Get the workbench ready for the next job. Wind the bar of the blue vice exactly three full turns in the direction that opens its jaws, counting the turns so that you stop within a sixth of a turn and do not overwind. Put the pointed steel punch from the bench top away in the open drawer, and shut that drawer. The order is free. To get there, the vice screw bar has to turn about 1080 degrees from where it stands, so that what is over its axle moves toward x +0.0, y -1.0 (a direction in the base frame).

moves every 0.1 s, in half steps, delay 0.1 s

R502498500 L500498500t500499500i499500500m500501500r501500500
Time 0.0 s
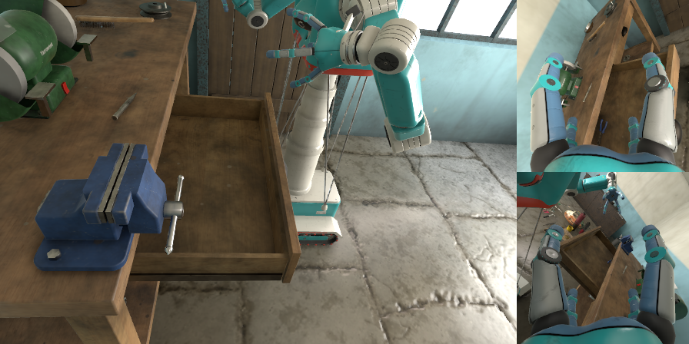C542 R486566544529519406404500471126t500427623i572500623m500572623r428500623e514604623 L529564419429535561567508573126t500573623i573500623m500427623r427500623e607601410

L492496499502496498500t500491500i491500500m500509500r509500500
L480494498507490491500t500488500i488500500m500512500r512500500
L464494497511482485500t500489500i489500500m500511500r511500500
L449494494515478481500t500492500i489500500m500511500r511500500
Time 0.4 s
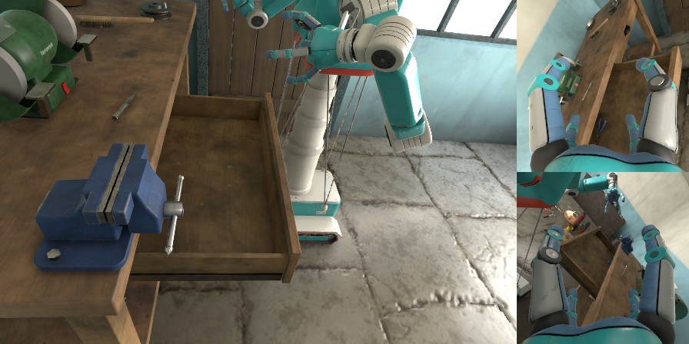C542 R486566544529519406404500471126t500427623i572500623m500572623r428500623e514604623 L524563419427536558562501578109t500561623i561500623m500439623r439500623e606599407

L445494494517474481500t500494500i489500500m500511500r511500500
L445494494517474481500t500495500i489500500m500511500r511500500
L450494496516472479500t500495500i489500500m500511500r511500500
L452496498515472481500t500494500i489500500m500511500r511500500
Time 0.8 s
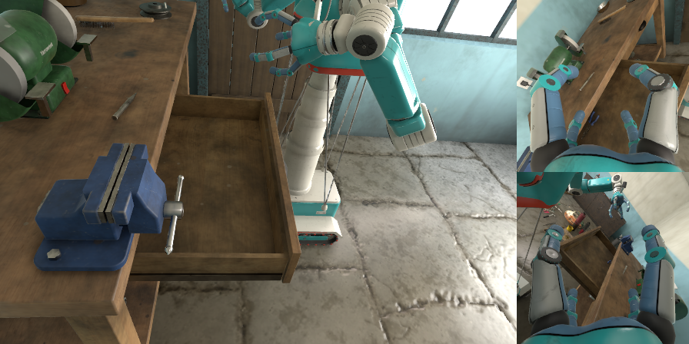C542 R486566544529519406404500471126t500427623i572500623m500572623r428500623e514604623 L511562417422542546542480589086t500553624i547500624m500453624r453500624e603592401

L450498500515470483500t500492500i489500500m500511500r511500500
L448500500515470483500t500491500i488500500m500512500r512500500
L444502502515470483500t500491500i488500500m500512500r512500500
L444502502513470483500t500491500i487500500m500513500r513500500
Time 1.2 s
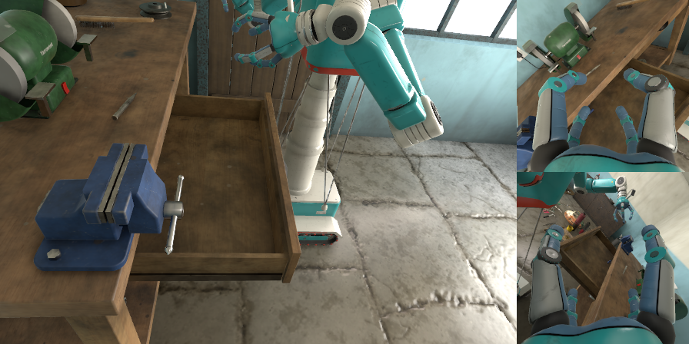C542 R486566544529519406404500471126t500427623i572500623m500572623r428500623e514604623 L500563417419547535521468592065t500543624i535500624m500465624r465500624e599585395

L444504504513468485500t500488500i492500500m500508500r508500500
L442506504513466485500t500487499i494500499m500506499r506500499
L442508506513468485500t500487499i496500499m500504499r504500499
L444510506513468487500t500495498i490500497m500510497r510500497
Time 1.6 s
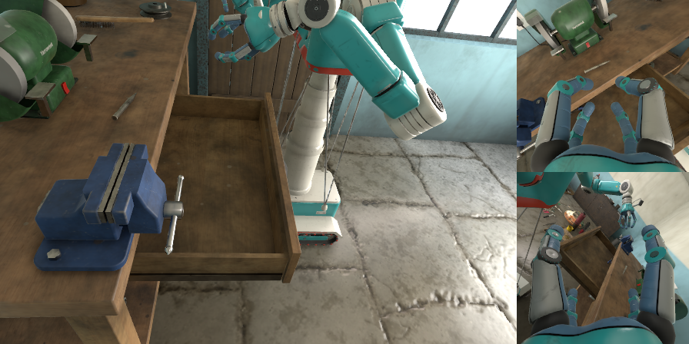C542 R486566544529519406404500471126t500427623i572500623m500572623r428500623e514604623 L487565417418554521495458591041t500528623i526500623m500474623r474500623e590574389

L444512508513466487500t500487494i475500489m500525489r525500489
L445514510513466487500t500497499i497500499m500503499r503500499
L445514510511466487500t500488496i488500494m500512494r512500494
L445516510509466489500t500504503i513500505m500487505r487500505
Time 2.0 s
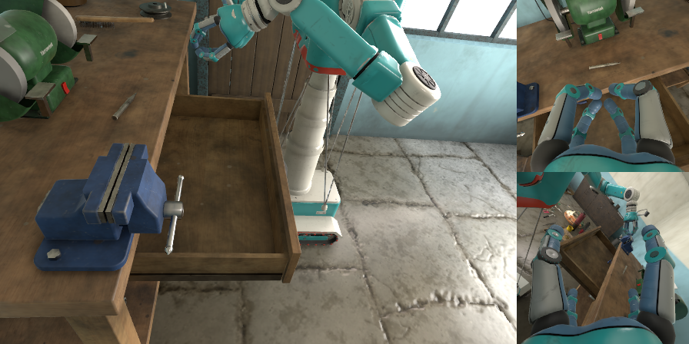C542 R486566544529519406404500471126t500427623i572500623m500572623r428500623e514604623 L475568419421561505469452582018t500519620i513500618m500487618r487500618e578563386

L447518512509464489500
L447520512511464489500i512500505m500488505r488500505
L449520512509464491500
L451522512507466491500
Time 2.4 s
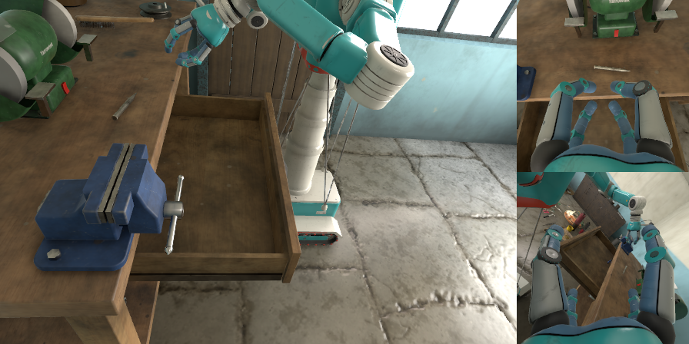C542 R486566544529519406404500471126t500427623i572500623m500572623r428500623e514604623 L462574420427567487443450565034t500524623i523500623m500477623r477500623e560560387

L451522514507464491500
L451522514508464493500
L453522512506464494500
L457522511506464494500
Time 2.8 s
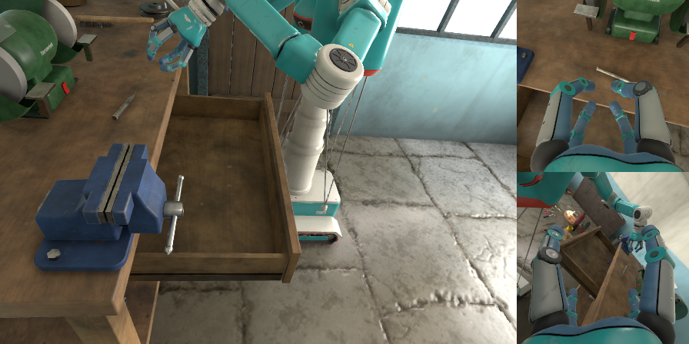C542 R486566544529519406404500471126t500427623i572500623m500572623r428500623e514604623 L452579422435571474427450547034t500524623i524500623m500476623r476500623e541566395

L461522511506464496500
L463524509504464496500
L462524507504464496500e443494540
L464522507502464496500e448476534
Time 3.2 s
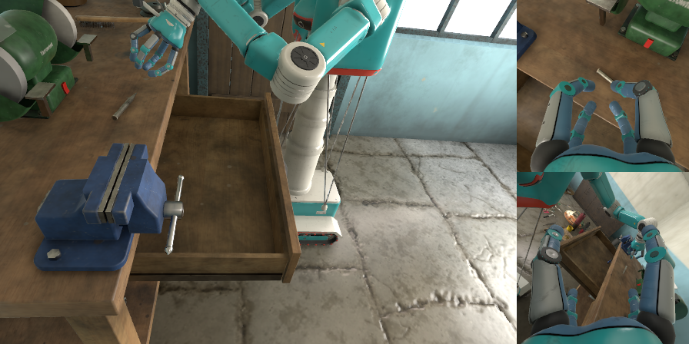C542 R486566544529519406404500471126t500427623i572500623m500572623r428500623e514604623 L444585424447575460415452523034t500524623i524500623m500476623r476500623e527568404

L468522504502462496500e452472534
L472524504502462498500e455472536
L474522502500462498500e457472537
L476520500498464498500e459474539
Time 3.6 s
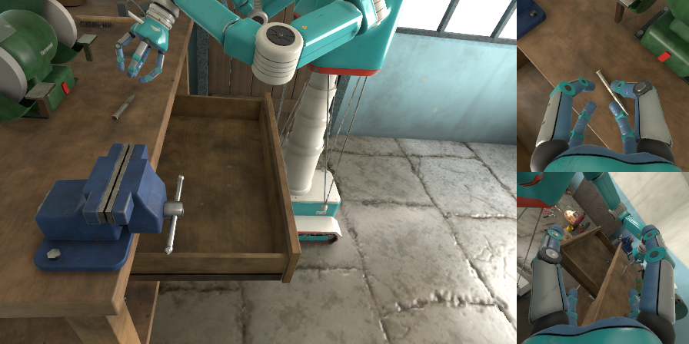C542 R486566544529519406404500471126t500427623i572500623m500572623r428500623e514604623 L437590424462576448411454498034t500524623i524500623m500476623r476500623e517562412

L478520498498464498500e461474541
L482520495498464500500e463476543
L484520495496464500500e465478547
L486518495494462502500e466478551
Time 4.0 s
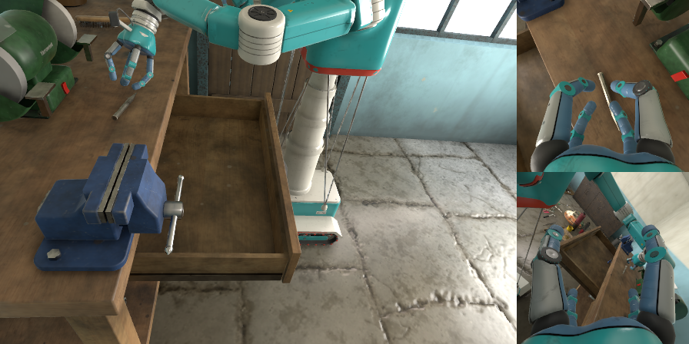C542 R486566544529519406404500471126t500427623i572500623m500572623r428500623e514604623 L433596422480575437416454472034t500524623i524500623m500476623r476500623e509556422

L490514495494466502500e472488548
L492512495496472502500
R502496500 L494508494496478502500
L496506496498482502500
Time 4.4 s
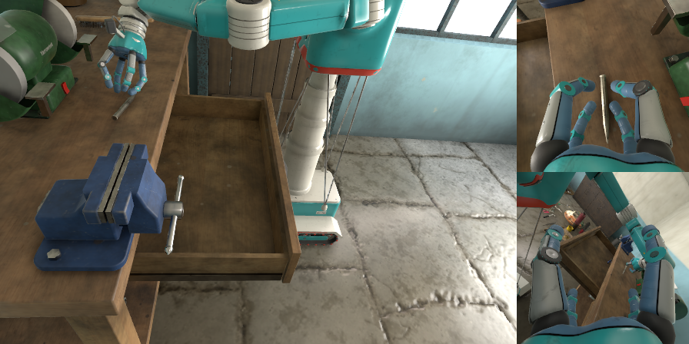C542 R486566544529519406404500471126t500427623i572500623m500572623r428500623e514604623 L431598421492573432423452458034t500524623i524500623m500476623r476500623e503555431

L498502498498490500500
hold
L502498500500500500500
hold
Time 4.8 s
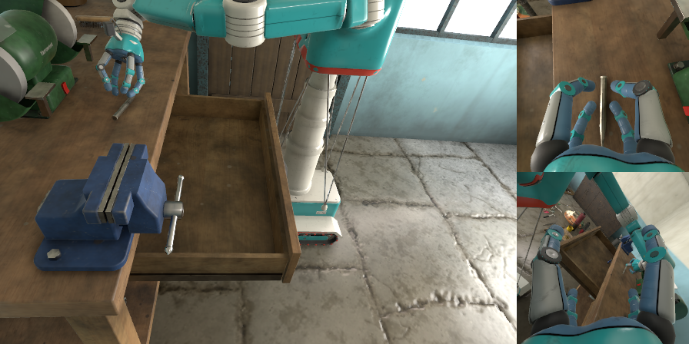C542 R486566544529519406404500471126t500427623i572500623m500572623r428500623e514604623 L431599421495572431425451455034t500524623i524500623m500476623r476500623e502556434

hold
L502496500
hold
L504492500
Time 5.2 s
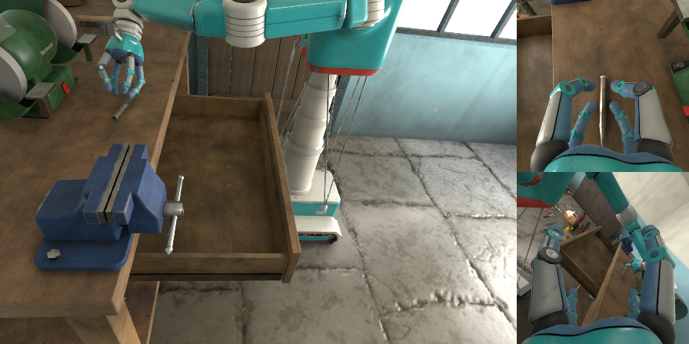C542 R486566544529519406404500471126t500427623i572500623m500572623r428500623e514604623 L431599421495572431425451455034t500524623i524500623m500476623r476500623e502556434

hold
hold
hold
L502520500500502500500
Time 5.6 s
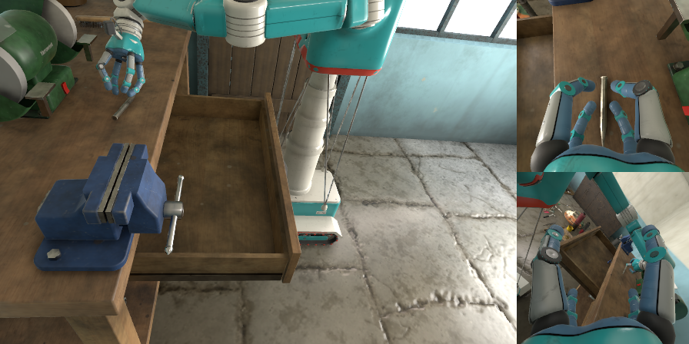C542 R486566544529519406404500471126t500427623i572500623m500572623r428500623e514604623 L431599421495572431425451455034t500524623i524500623m500476623r476500623e502555434

L502542502500504500500
L502542502
L502528502
L502516500
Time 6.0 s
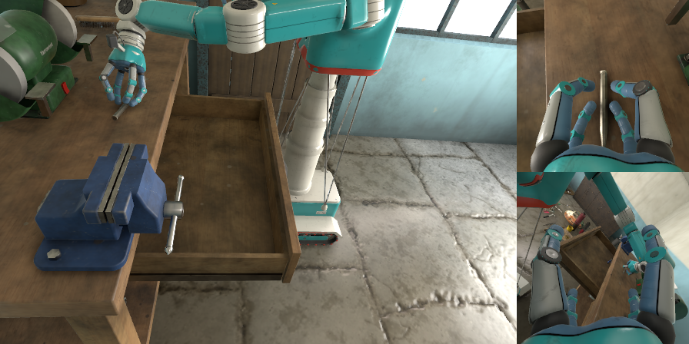C542 R486566544529519406404500471126t500427623i572500623m500572623r428500623e514604623 L431607421494572431424451456034t500524623i524500623m500476623r476500623e503560434

L502508500
L502504500
hold
hold
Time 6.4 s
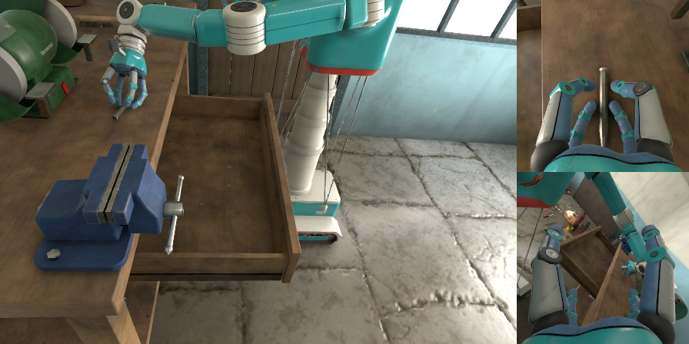C542 R486566544529519406404500471126t500427623i572500623m500572623r428500623e514604623 L431608421493572431425451456034t500524623i524500623m500477623r477500623e503560435

L502500502t500493500i492500500m500507500r507500500
Lt500496500i497500499m500502500r502500500
L502500502t500496499i492500497m500507498r506500498
L502498504t500493497i488500495m500512495r512500495
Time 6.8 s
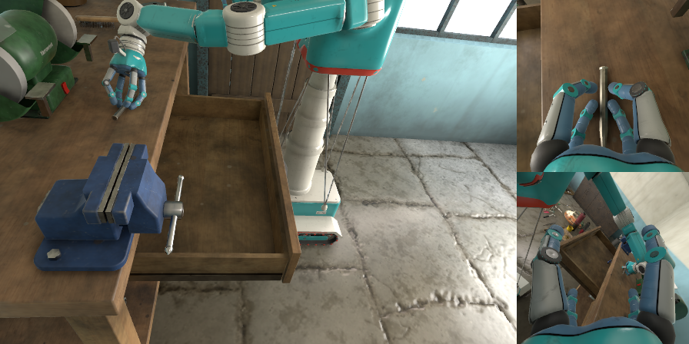C542 R486566544529519406404500471126t500427623i572500623m500572623r428500623e514604623 L431609421494572431424451456023t500519622i517500621m500483622r483500622e503560435

L502500504t500492497i487500495m500513495r513500495
Li491500497r510500496
L502498502t500497499i495500498m500509496r509500496
hold
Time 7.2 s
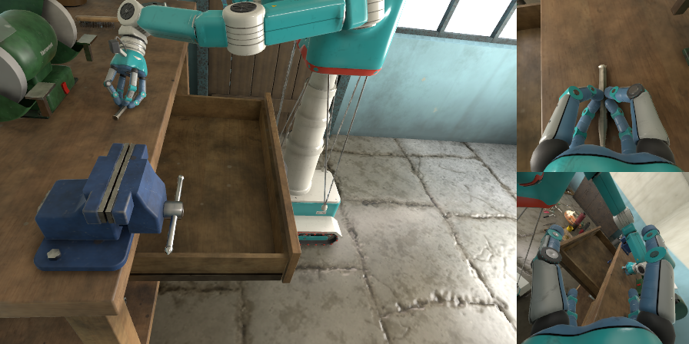C542 R486566544529519406404500471126t500427623i572500623m500572623r428500623e514604623 L431609422494572431424451456012t500512619i506500618m500487621r487500621e502561435

Li499500500
hold
hold
hold
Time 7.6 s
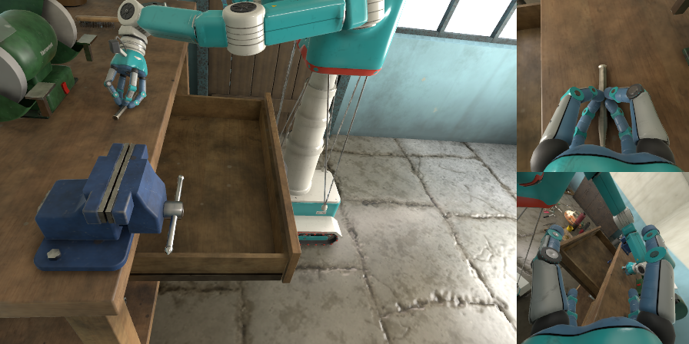C542 R486566544529519406404500471126t500427623i572500623m500572623r428500623e514604623 L431609422494572431424451456011t500511619i506500618m500487621r487500621e502561435

hold
hold
L500492500
L500486500
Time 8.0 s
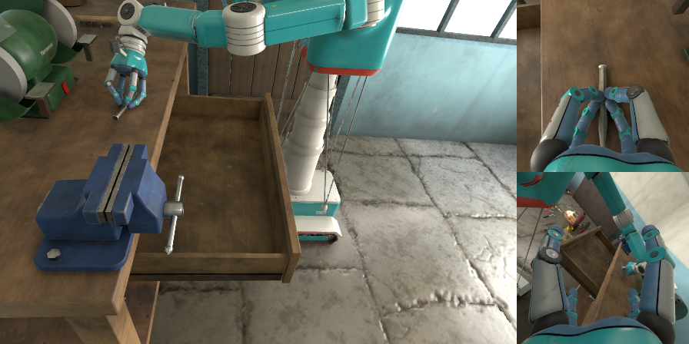C542 R486566544529519406404500471126t500427623i572500623m500572623r428500623e514604623 L431609422494572431424452456011t500511619i506500618m500487621r487500621e502561435

L502474500
L502464500
L502456500
L502456500
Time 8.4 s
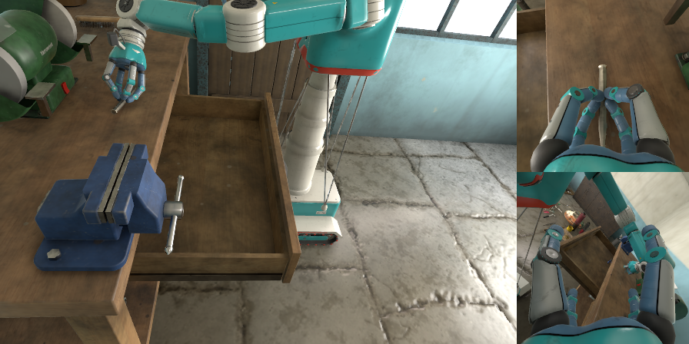C542 R486566544529519406404500471126t500427623i572500623m500572623r428500623e514604623 L431603422493572431424451456011t500511619i506500618m500487621r487500621e502557434

L502470500
L502486500
hold
hold
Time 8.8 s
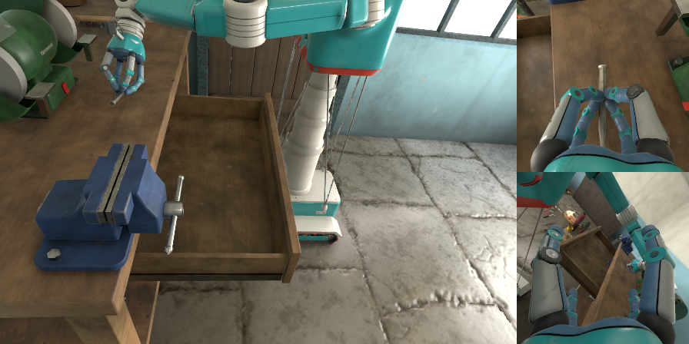C542 R486566544529519406404500471126t500427623i572500623m500572623r428500623e514604623 L431599422494572431424452456011t500511619i506500618m500487621r487500621e502556433

hold
hold
hold
hold
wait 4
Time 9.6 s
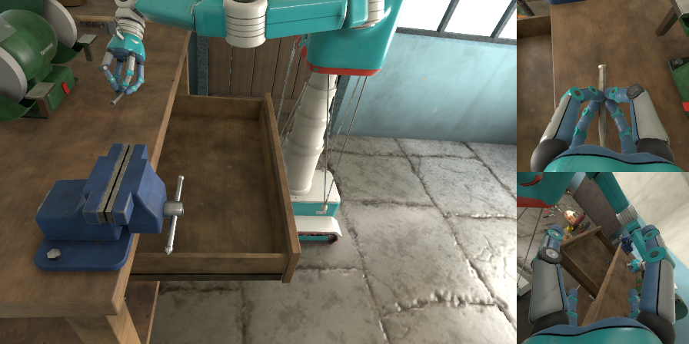C542 R486566544529519406404500471126t500427623i572500623m500572623r428500623e514604623 L431599422494572431424451456011t500511619i506500618m500487621r487500621e502556433

hold
hold
hold
hold
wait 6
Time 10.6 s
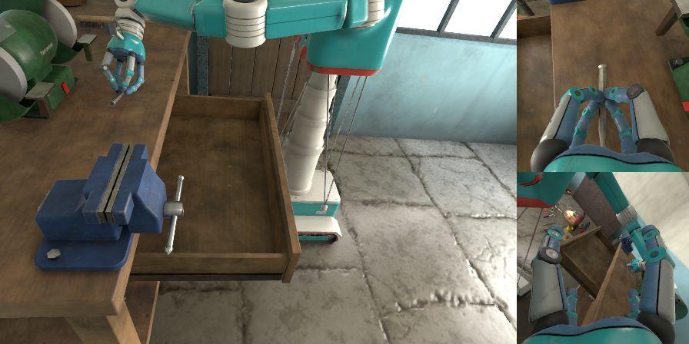C542 R486566544529519406404500471126t500427623i572500623m500572623r428500623e514604623 L431599422494572431424451456011t500511619i506500618m500487621r487500621e502556433

hold
hold
hold
hold
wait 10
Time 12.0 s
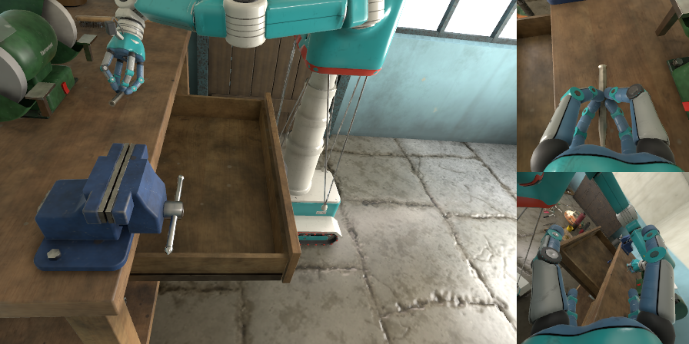C542 R486566544529519406404500471126t500427623i572500623m500572623r428500623e514604623 L431599422494572431424451456011t500511619i506500618m500487621r487500621e502556433

hold
hold
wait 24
L523494482e514490467
L545494462e531484433
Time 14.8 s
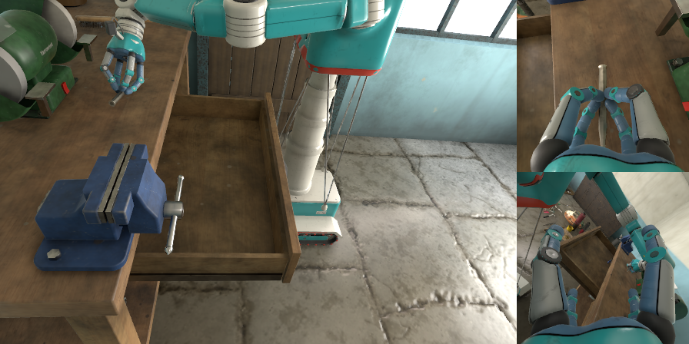C542 R485566544529519406404500471126t500427623i572500623m500572623r428500623e514604623 L434599420493572431424451456011t500511619i506500618m500487621r487500621e503555431

L566494443
L577494434
L583492430
L583492432500502500500
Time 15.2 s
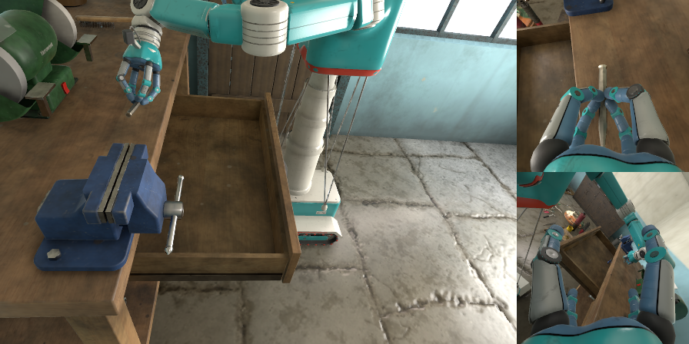C542 R486566544529519406404500471126t500427623i572500623m500572623r428500623e514604623 L450598406493572431424451457011t500511619i506500618m500487621r487500621e516552412

L583492432
L583494430
L583496430
L581498430
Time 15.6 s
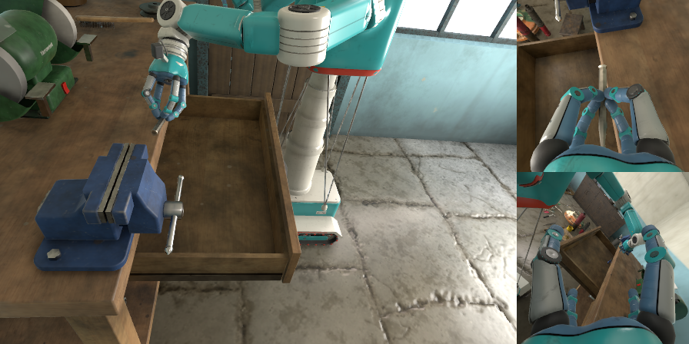C542 R486566544529519406404500471126t500427623i572500623m500572623r428500623e514604623 L466598392492572431424451457011t500511619i506500618m500487621r487500621e534548397

L577514434502500500500
L574534438
L559560451500502500500
L542582467
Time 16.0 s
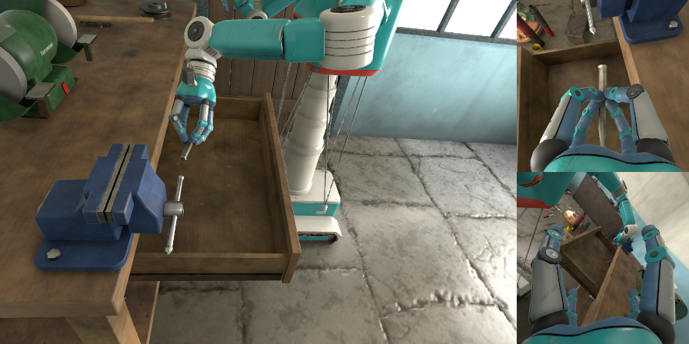C542 R486566544529519406404500471126t500427623i572500623m500572623r428500623e514604623 L481605380492572431424451458012t500511619i506500618m500487621r487500621e549545390

L523598482
L510602493
L504604500
L502602502e477552514
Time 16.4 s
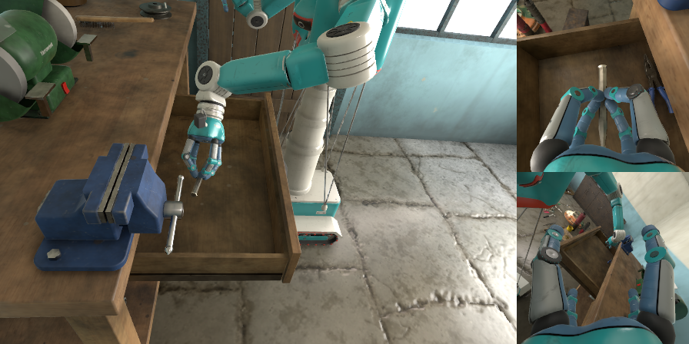C542 R486566544529519406404500471126t500427623i572500623m500572623r428500623e514604623 L484627377492572431424451458012t500511619i506500618m500487621r487500621e548555390

L502592502500502500500
L502572502
L504552502
L502534500
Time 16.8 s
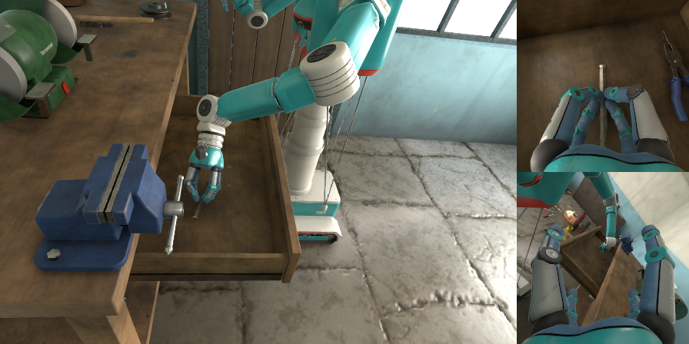C542 R486566544529519406404500471126t500427623i572500623m500572623r428500623e514604623 L484646377491572431423451459012t500511619i506500618m500486621r487500621e544565393

L500524500
L500516500
hold
L502502502r508500496
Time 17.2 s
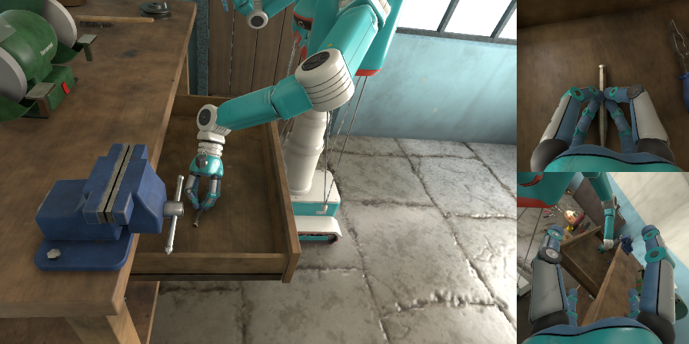C542 R486566544529519406404500471126t500427623i572500623m500572623r428500623e514604623 L484648377491572431423451459011t500511619i506500618m500487621r487500621e543567394

L502502502502500500500
hold
hold
hold
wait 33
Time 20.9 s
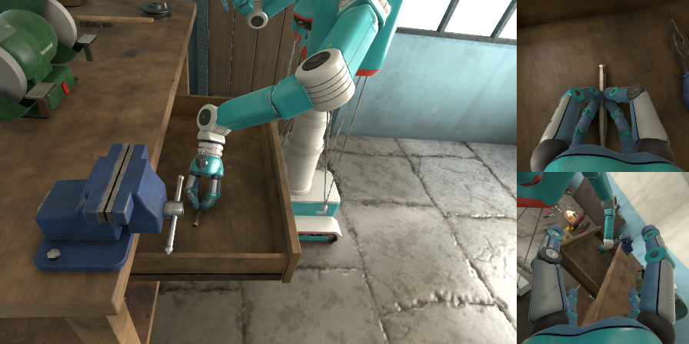C542 R486566544529519406404500471126t500427623i572500623m500572623r428500623e514604623 L484649377491572431423451459011t500511619i506500618m500487621r487500621e544567394

hold
hold
hold
hold
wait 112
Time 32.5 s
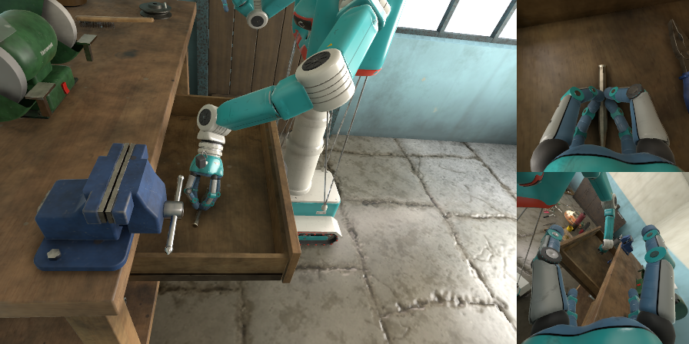C542 R486566544529519406404500471126t500427623i572500623m500572623r428500623e514604623 L484649377491572431423451459011t500511619i506500618m500487621r487500621e544567394

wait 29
L502496502m500508496
L502492502t500501501i502500501m500506498r506500498
L502490500t500506502i509500503m500499500r499500500
L500488500t500510503i515500505m500493502r493500502
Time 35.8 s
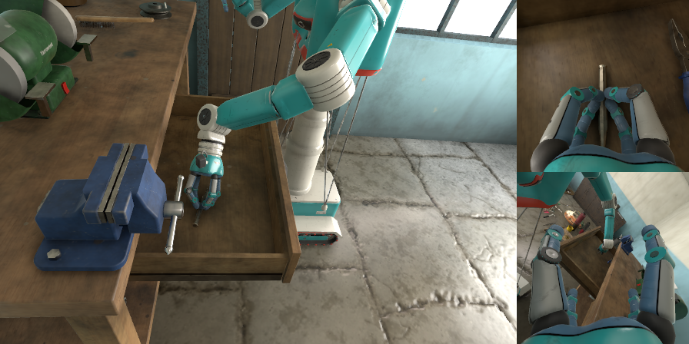C542 R486566544529519406404500471126t500427623i572500623m500572623r428500623e514604623 L484648377491572432423451459012t500512620i507500618m500486621r486500621e544567394

L500486500t500509503i514500505m500491502r491500502
L502482500500502500500
L510462495502510500500i505500501
L515438491504522500500t500496500i496500500m500504500r504500500
